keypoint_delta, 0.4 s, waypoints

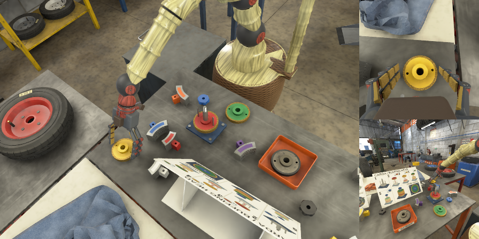R -338 911 518, -27 87 -41, -84 0 55, 113. Camera 935, -10 81 57, 99 12 0

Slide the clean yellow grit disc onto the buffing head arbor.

R500500500480499513520499487
